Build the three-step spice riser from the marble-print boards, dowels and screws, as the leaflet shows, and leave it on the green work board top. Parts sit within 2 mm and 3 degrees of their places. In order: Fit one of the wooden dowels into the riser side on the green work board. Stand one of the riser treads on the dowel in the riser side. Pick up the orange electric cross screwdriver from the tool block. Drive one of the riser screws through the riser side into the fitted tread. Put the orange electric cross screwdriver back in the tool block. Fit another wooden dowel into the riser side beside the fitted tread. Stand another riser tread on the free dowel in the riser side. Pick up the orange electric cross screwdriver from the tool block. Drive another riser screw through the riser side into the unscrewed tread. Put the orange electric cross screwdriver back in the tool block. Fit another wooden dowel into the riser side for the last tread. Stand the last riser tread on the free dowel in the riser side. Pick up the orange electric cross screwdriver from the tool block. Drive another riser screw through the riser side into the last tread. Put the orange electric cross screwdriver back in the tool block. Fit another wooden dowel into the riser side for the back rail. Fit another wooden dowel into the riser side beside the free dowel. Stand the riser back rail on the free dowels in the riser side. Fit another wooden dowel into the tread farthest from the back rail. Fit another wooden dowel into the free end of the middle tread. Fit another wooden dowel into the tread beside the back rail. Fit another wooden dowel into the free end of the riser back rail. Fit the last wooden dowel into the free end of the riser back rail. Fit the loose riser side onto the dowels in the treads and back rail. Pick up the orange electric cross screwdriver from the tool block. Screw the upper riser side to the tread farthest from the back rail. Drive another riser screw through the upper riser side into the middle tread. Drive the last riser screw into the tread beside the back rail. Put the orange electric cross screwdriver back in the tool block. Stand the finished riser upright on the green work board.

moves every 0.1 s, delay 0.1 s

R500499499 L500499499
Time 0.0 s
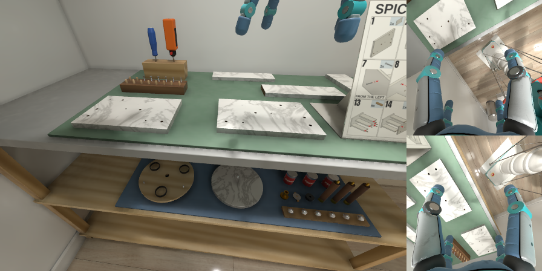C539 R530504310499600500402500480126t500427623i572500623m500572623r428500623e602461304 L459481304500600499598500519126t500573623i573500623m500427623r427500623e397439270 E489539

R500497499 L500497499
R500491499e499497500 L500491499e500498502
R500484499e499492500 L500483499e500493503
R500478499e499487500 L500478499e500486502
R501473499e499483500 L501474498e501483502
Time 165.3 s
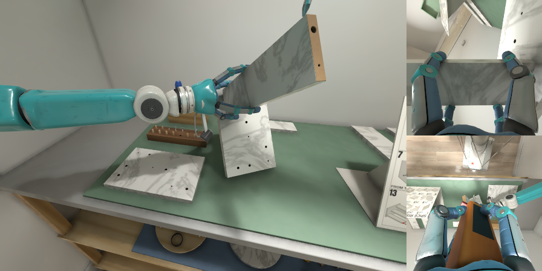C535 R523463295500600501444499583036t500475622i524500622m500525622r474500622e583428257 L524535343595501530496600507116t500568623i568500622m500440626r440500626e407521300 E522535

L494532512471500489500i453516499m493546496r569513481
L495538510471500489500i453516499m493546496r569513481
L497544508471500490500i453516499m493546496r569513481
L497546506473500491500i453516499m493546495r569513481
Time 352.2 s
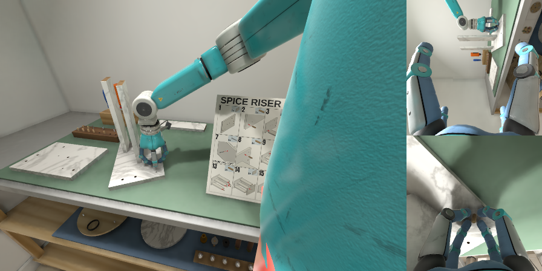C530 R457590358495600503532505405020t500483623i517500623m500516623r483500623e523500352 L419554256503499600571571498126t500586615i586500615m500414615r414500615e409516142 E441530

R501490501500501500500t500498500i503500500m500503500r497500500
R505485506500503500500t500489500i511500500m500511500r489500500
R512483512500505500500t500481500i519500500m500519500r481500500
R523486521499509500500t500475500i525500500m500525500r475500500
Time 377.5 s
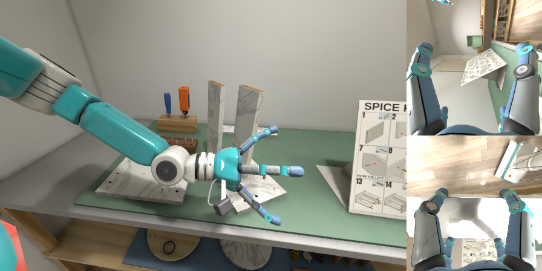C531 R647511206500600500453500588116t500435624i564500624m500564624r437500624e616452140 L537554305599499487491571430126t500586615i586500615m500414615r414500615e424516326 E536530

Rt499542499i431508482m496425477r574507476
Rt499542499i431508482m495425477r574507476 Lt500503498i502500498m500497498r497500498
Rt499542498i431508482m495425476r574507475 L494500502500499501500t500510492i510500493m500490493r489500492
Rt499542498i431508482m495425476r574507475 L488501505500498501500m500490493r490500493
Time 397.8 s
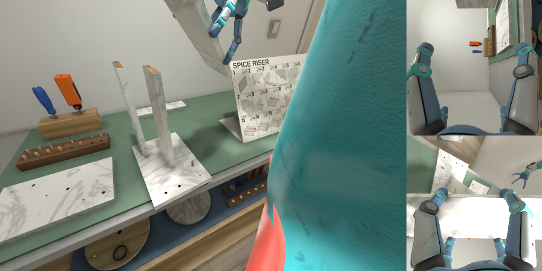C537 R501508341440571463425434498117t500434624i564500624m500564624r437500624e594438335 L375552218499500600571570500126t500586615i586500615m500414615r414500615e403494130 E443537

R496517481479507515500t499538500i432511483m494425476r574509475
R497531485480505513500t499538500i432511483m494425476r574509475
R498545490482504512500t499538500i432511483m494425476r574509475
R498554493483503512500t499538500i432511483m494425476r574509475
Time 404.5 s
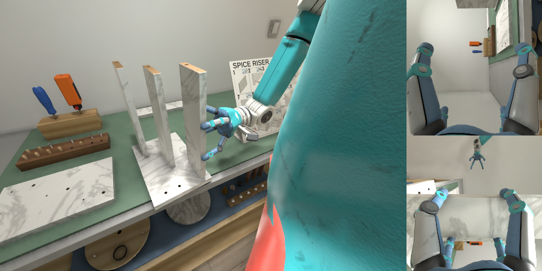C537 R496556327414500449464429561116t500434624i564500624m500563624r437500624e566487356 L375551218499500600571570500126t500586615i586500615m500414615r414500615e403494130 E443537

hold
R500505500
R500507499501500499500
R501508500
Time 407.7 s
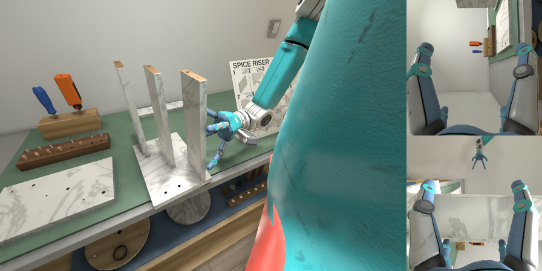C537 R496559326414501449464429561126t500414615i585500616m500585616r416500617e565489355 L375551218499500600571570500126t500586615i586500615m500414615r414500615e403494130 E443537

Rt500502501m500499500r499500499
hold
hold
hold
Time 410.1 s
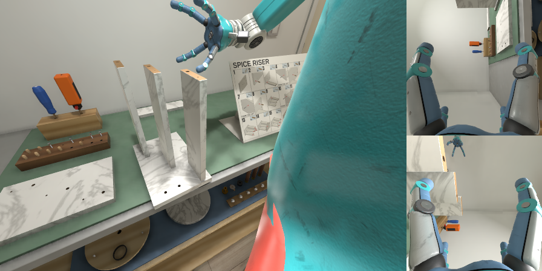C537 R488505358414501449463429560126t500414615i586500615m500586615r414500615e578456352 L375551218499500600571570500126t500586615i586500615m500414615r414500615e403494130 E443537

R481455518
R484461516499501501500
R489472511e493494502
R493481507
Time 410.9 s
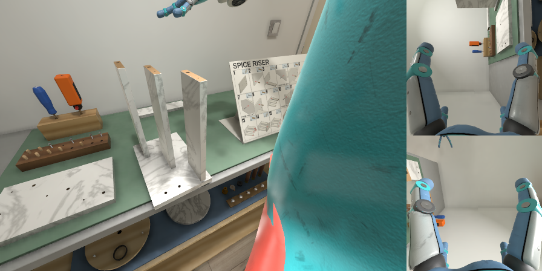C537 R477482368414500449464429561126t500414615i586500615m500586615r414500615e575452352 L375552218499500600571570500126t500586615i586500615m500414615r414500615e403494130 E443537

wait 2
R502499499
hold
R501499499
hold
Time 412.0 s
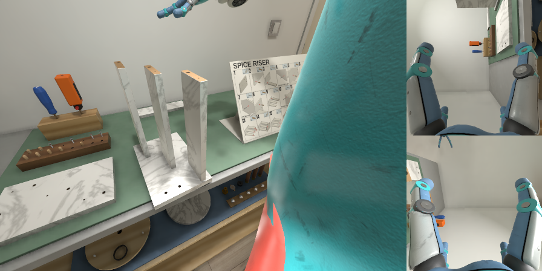C537 R478482368414500449464429561126t500414615i586500615m500586615r414500615e575452352 L375552218499500600571570500126t500586615i586500615m500414615r414500615e403494130 E443537

R499499499 L500500498 B506501542
R498499500 B507502550
B509503557
R499499500 B510505562
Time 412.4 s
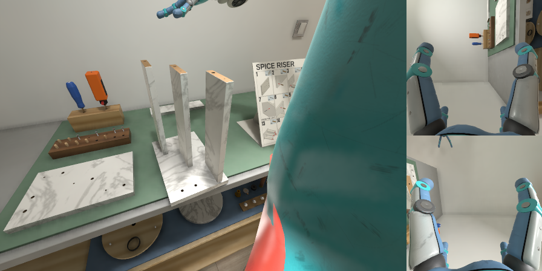C537 R477482367414500449464429561126t500414615i586500615m500586615r414500615e575452352 L375552218499500600571570500126t500586615i586500615m500414615r414500615e403494130 E443537

B511506566
L500499499 B512508569
B513510568
B513512565
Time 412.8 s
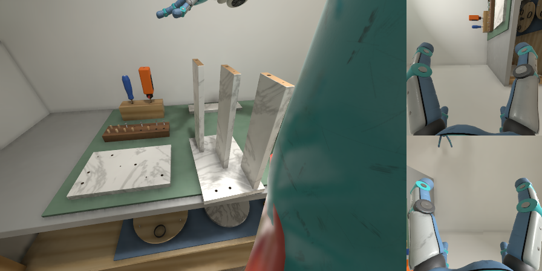C537 R477482367414500449464429561126t500414615i586500615m500586615r414500615e574452352 L375552218499500600571570500126t500586615i586500615m500414615r414500615e403494130 E443537

B512514561
B512516559
B512519556
L499499500 B511520551
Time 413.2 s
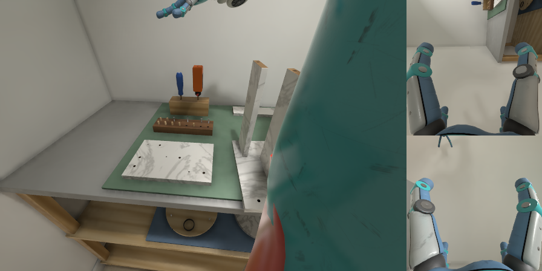C537 R477482367414500449464429561126t500414615i586500615m500586615r414500615e574452352 L375552218499500600571570500126t500586615i586500615m500414615r414500615e403494130 E443537

B509522547
B508524539
B507526530
L500499501 B505528522
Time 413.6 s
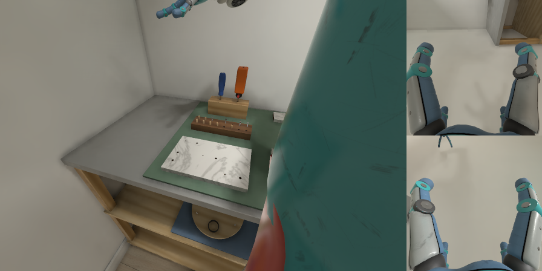C537 R477482367414500449464429561126t500414615i586500615m500586615r414500615e574452352 L375552218499500600571570500126t500586615i586500615m500414615r414500615e403494130 E443537

R501499499 B502529514
B500530504
R504498499 L502497500 B498531501
hold
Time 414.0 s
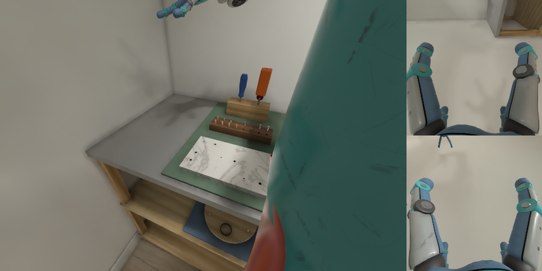C537 R477483367414500449464430561126t500414615i586500615m500586615r414500615e575452352 L375552218500500600571570500126t500586615i586500615m500414615r414500615e404494130 E443537

R502498499
hold
hold
hold
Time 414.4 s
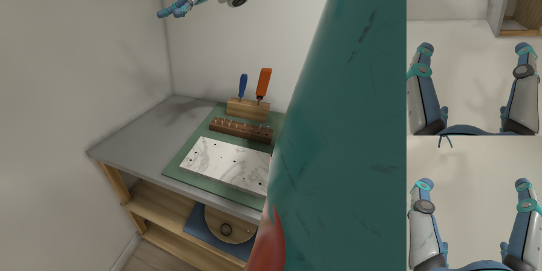C537 R478482367414500449464429561126t500414615i586500615m500586615r414500615e575452352 L375552218499500600571570500126t500586615i586500615m500414615r414500615e403494130 E443537

hold
R506501503504500499500t500502502i496500503m500499502r504500503 B500500500
R513505506508500497500t500511507i488500508m500490507r512500508
R522510513514499495500i487500508m500489508r512500508
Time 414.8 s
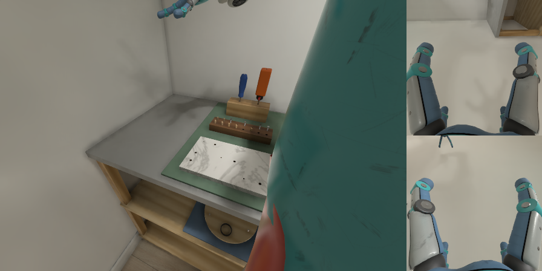C537 R478483368414502449464428559126t500415615i585500615m500586615r414500615e575452352 L375552218499500600571570500126t500586615i586500615m500414615r414500615e403494131 E443537

R526513513520497494500t500512506i486500506m500486507r513500506 L502499495500499500500
R536514514524496493500t500509503i485500503m500486504r514500503 L504497492
R542519520528495491500t500507502i488500501m500485502r514500501 L501498497
R545522524529493490500t500505501i489500500m500488500r512500500
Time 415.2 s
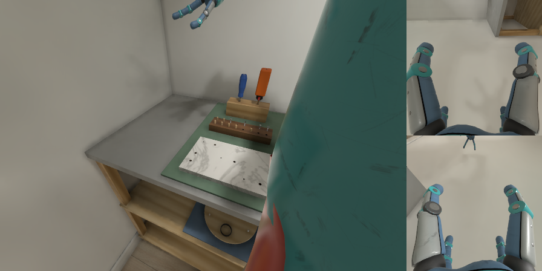C537 R489489374417523450455418537126t500428623i569500623m500572623r430500623e579450350 L375552217499500600571570501126t500586615i586500615m500414615r414500615e403494130 E443537

R545522524528492489500t500503500i490500499m500489499r511500499 L499499503500501500500
R546520522527490489500t500504500i489500500m500490500r511500500
R546520520527489489500t500510500i489500500m500489500r512500500 L501498500
R545521521526488488500t500511500i488500500m500488500r512500500
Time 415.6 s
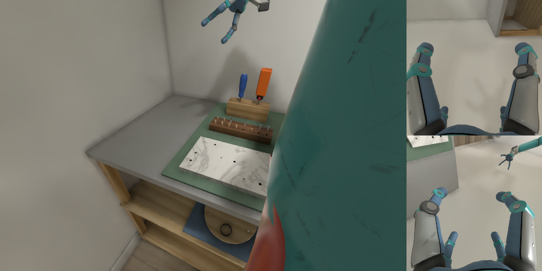C537 R509500384429555457441419495109t500434623i556500623m500557623r444500623e583449347 L374552218499500600571570500126t500586615i586500615m500414615r414500615e403494130 E443537

R542520521523487488500t500511500i489500500m500488500r512500500 L501499501
R541520521522485487500t500509500i490500500m500489500r505500500
R543521521522483486500t500509500i495500500m500495500r505500500
R544522521521482485500t500509500i496500500m500496500r504500500
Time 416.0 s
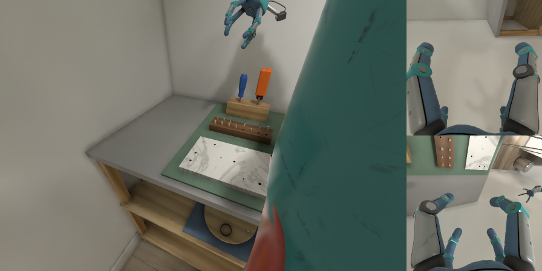C537 R529510394448580469434440456083t500447624i543500623m500544623r457500623e585448346 L375552218499500600571570500126t500586615i586500615m500414615r414500615e403494130 E443537

R544522522520482484500t500510500
R543522522519481484500t500502499i493500499m500493499r506500499 L500499500
R542522521517481483500t500517497i473500492m500473492r527500492
R538520519514482484500t500503499i496500499m500495499r504500499
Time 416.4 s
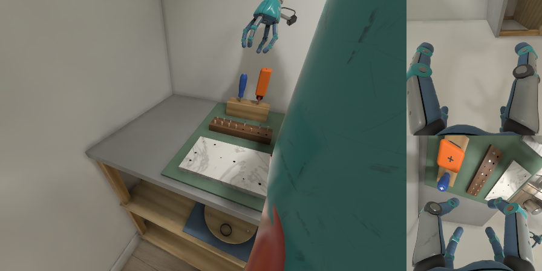C537 R548520404475596485441472424069t500457624i539500623m500539623r461500623e585449346 L374552218499500600571570500126t500586615i586500615m500414615r414500615e403494130 E443537

R532516516511485486500t500502500i507500501m500506501r494500501
R524512511508489489500
R516507507505493493500
R508503503502496496500
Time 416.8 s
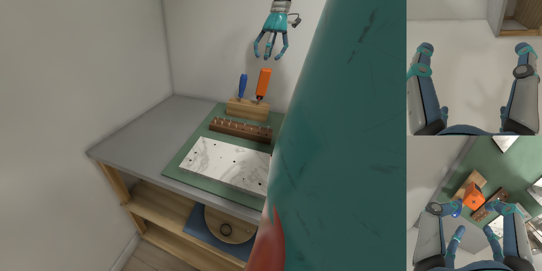C537 R563528411497600498457497410061t500461623i536500623m500535623r464500623e585450346 L374552218499500600571570500126t500586615i586500615m500414615r414500615e403494130 E443537

Ri501500500
R500499500
hold
hold
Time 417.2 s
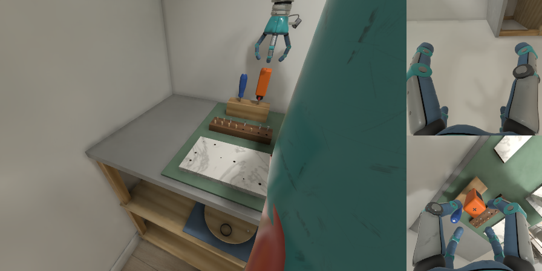C537 R565529412501600500460500408064t500461623i539500623m500539623r461500623e584450347 L374552218499500600571570500126t500586615i586500615m500414615r414500615e403494130 E443537

hold
hold
hold
R500498500
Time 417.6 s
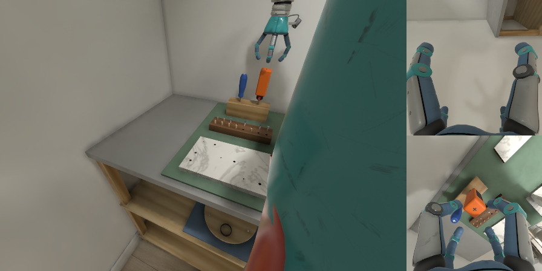C537 R565529412501600500460500408064t500461623i539500623m500539623r461500623e584450347 L374552218499500600571570500126t500586615i586500615m500414615r414500615e403494130 E443537

hold
hold
hold
R500502499
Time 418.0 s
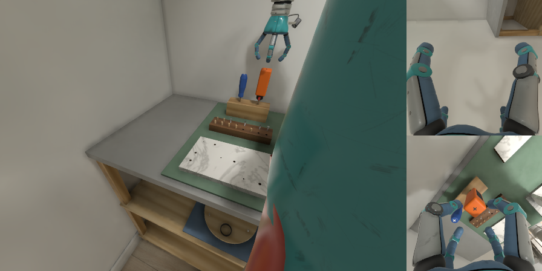C537 R565529412501600500460500408064t500461623i539500623m500539623r461500623e584450347 L374552218499500600571570500126t500586615i586500615m500414615r414500615e403494130 E443537

R500506499501501501500
R501513499501502501500
R501519499
R500523499500501500500
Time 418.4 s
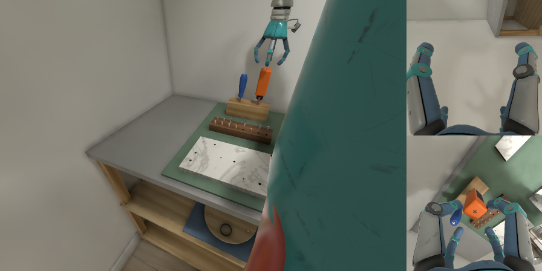C537 R565534412500600500459500409065t500461623i539500623m500539623r461500623e584451347 L374552218499500600571570500126t500586615i586500615m500414615r414500615e403494130 E443537

R499526499500501500500
R500530499
R501531500e488513509
R501529500e487511508
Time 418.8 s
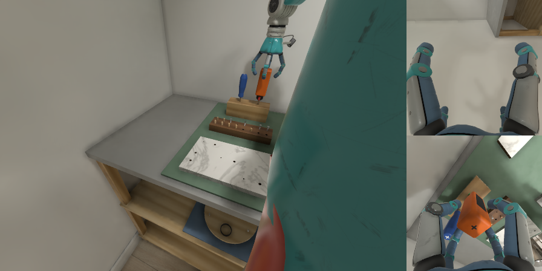C537 R564546412500600500458500409065t500461623i539500623m500539623r461500623e581455350 L374552218499500600571570500126t500586615i586500615m500414615r414500615e403494130 E443537

R500524500
R501518500
R501511500
R500505500
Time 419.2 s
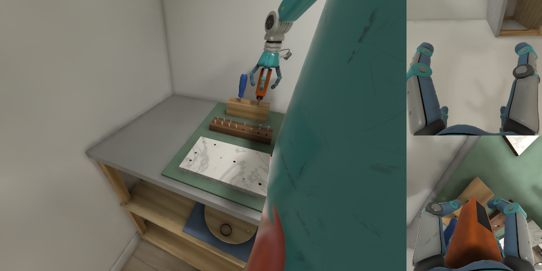C537 R565556412500600500458500409065t500461623i539500623m500539623r461500623e577460353 L374552218499500600571570500126t500586615i586500615m500414615r414500615e403494130 E443537

hold
hold
hold
R501500499
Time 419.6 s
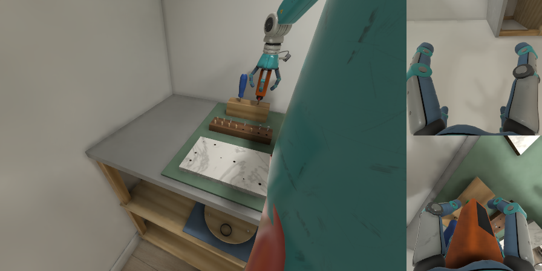C537 R564557412500600500458500409065t500461623i539500623m500539623r461500623e576461353 L374552218499500600571570500126t500586615i586500615m500414615r414500615e403494130 E443537

R501502499
R501504500
R500505500
R500505500
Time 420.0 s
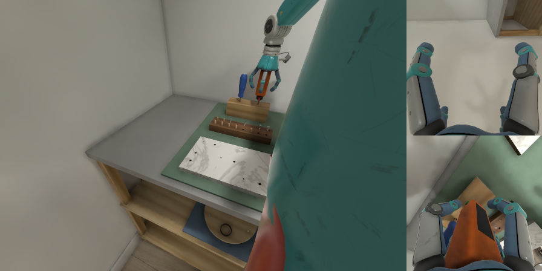C537 R565559412499600500458500409065t500461623i539500623m500539623r461500623e576462353 L374552218499500600571570500126t500586615i586500615m500414615r414500615e403494130 E443537

R501499499 B500500500
hold
hold
R500499500
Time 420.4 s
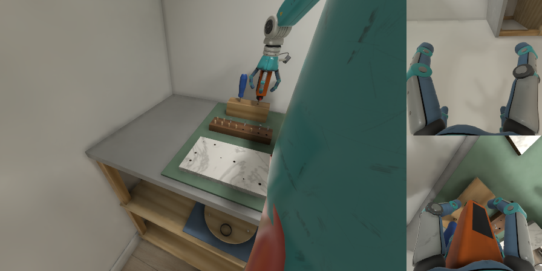C537 R565559412499600500458500409065t500461623i539500623m500539623r461500623e576462353 L374552218499500600571570500126t500586615i586500615m500414615r414500615e403494130 E443537

hold
hold
Ri499500500m500499500r501500500
Rt500505500i495500500m500495500r505500500
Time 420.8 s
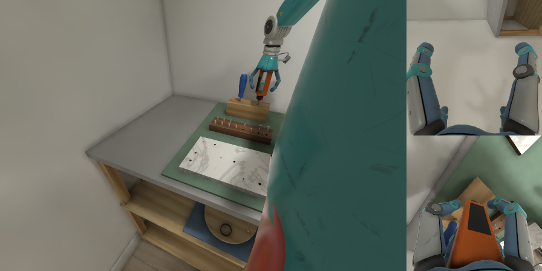C537 R564559412500600500458500409065t500461623i539500623m500539623r461500623e576462354 L374552218499500600571570500126t500586615i586500615m500414615r414500615e403494130 E443537

hold
Ri495500500m500495500r505500500
Rt500505500i495500500m500495500r505500500
Rt500505500i495500500m500495500r505500500
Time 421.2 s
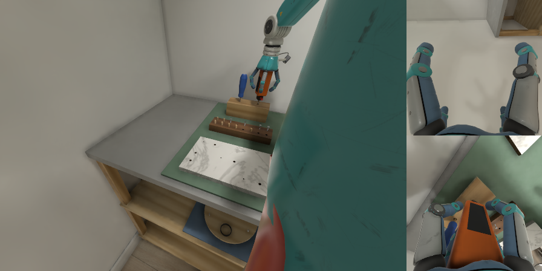C537 R564559412500600500458500409055t500466623i535500623m500534623r465500623e576462354 L374552218499500600571570500126t500586615i586500615m500414615r414500615e403494130 E443537

Ri495500500m500495500r505500500
Rt500499500i495500500m500495500r505500500
Rt500499500i495500500m500495500r505500500
Ri499500500m500495500r505500500
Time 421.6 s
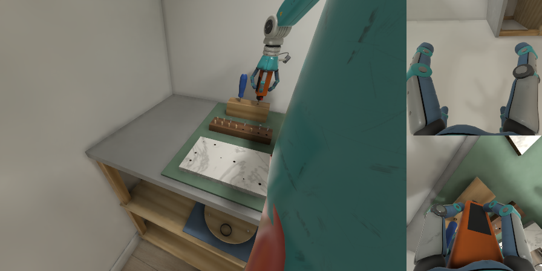C537 R565559412500600500458500409048t500468623i530500623m500529623r470500623e576462354 L374552218499500600571570500126t500586615i586500615m500414615r414500615e403494130 E443537

Rm500495500r499500500
Rt500510497i485500495m500487495r514500495
Rt500526488i463500479m500466479r535500479
Rt500538476i451500459m500454459r548500460
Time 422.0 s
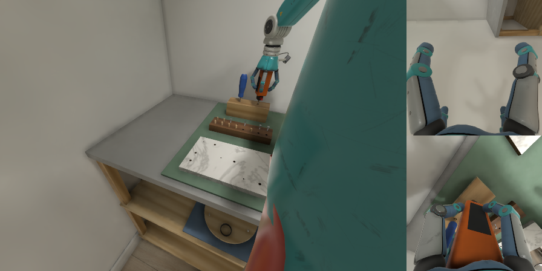C537 R564559412500600500458500409043t500469623i528500623m500525623r472500623e576462354 L374552218499500600571570500126t500586615i586500615m500414615r414500615e403494130 E443537

Rt500538473i451500454m500453454r548500455
R500495499t500537474i452500455m500454456r548500456
R500489499t500536475i452500456
R501478500r547500457
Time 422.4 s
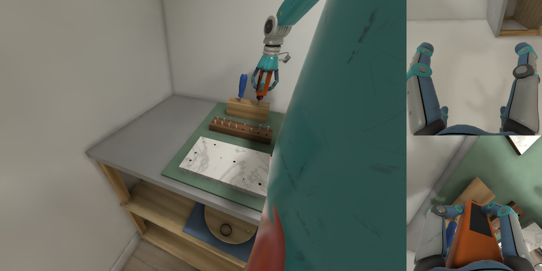C537 R564558411500600500458500409038t500472621i526500622m500523622r475500622e576462353 L374552218499500600571570500126t500586615i586500615m500414615r414500615e403494130 E443537

R501468499
R500461499
R500460499
R501465499
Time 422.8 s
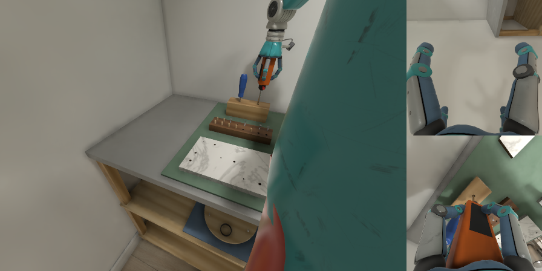C537 R564545412500600501458500409038t500472621i526500622m500523622r474500622e580456351 L374552218499500600571570500126t500586615i586500615m500414615r414500615e403494130 E443537

R500473499
R500484499
R500492500
hold
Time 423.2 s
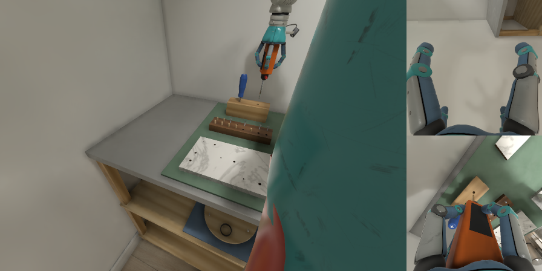C537 R564536412500600501458500409038t500472621i526500622m500523622r474500622e583452348 L374552218499500600571570500126t500586615i586500615m500414615r414500615e403494130 E443537

hold
R501498498
R501499492500496500500
R501500484500491500500
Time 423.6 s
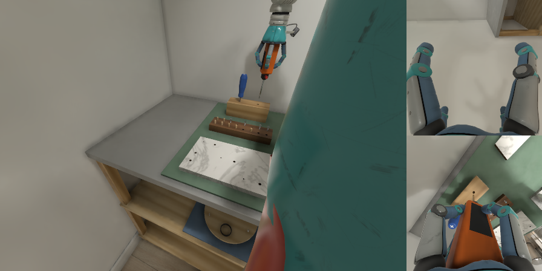C537 R564536411500600500458500409038t500472621i526500622m500523622r474500622e583451348 L374552218499500600571570500126t500586615i586500615m500414615r414500615e403494130 E443537

R501502470500482500500
R501504457500475500500
R501505450500471500500
R501505449500469500500
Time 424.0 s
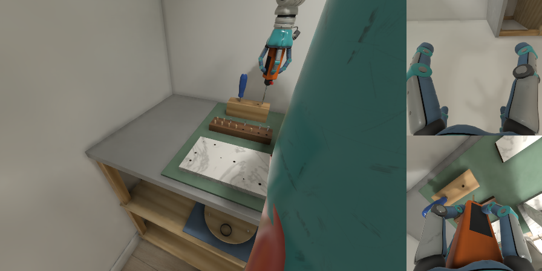C537 R565538397500600500487500401038t500472621i526500622m500523622r474500622e590447342 L374552218499500600571570500126t500586615i586500615m500414615r414500615e403494130 E443537

R501505450500470500500e520489477
R501505453499472500500e517493480
R501503465499479500500
R501501478500487500500
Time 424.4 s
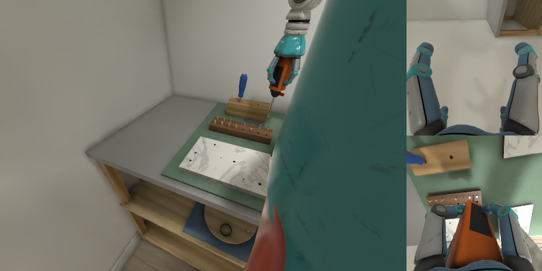C537 R565541376499600499529500404038t500472621i526500622m500523622r474500622e599442332 L374552218499500600571570500126t500586615i586500615m500414615r414500615e403494130 E443537

R500500489500494500500
hold
hold
hold
hold
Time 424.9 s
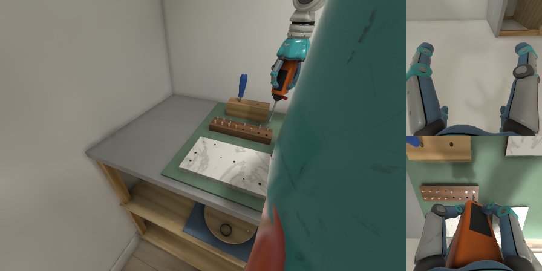C537 R565542372499600500537500407038t500472621i526500622m500523622r474500622e600441329 L374552218499500600571570500126t500586615i586500615m500414615r414500615e403494130 E443537

R501500500
R501503500500499499500
R501508499i453501455m500455457r547501456
R500512499
R500512499
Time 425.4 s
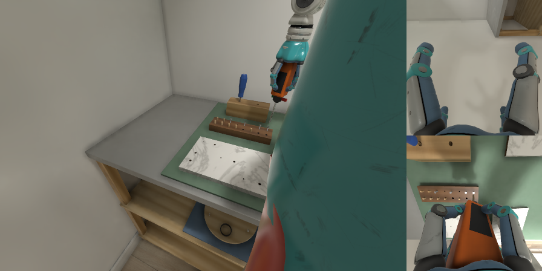C537 R565544372500600500538499408038t500472621i526500622m500523622r475500622e599441331 L374552218499500600571570500126t500586615i586500615m500414615r414500615e403494130 E443537

R501511499t500536476i453501455r547501457
R501509500
R501509499
R501510500
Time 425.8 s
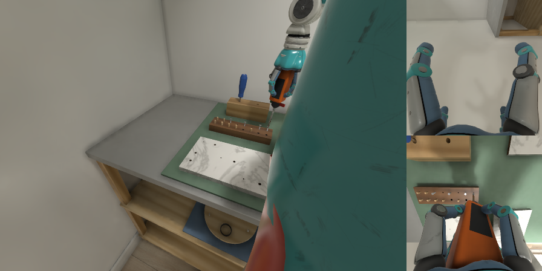C537 R565548373500600500538500407038t500472621i526500622m500523622r475500622e598443334 L374552218499500600571570500126t500586615i586500615m500414615r414500615e403495131 E443537

R501509500
hold
hold
hold
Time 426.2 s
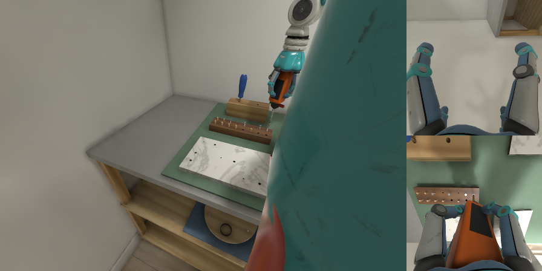C537 R565549373500600500538500407038t500472621i526500622m500523622r474500622e597443335 L374552218499500600571570501126t500586615i586500615m500414615r414500615e403495131 E443537

hold
hold
R502502500
R502495500
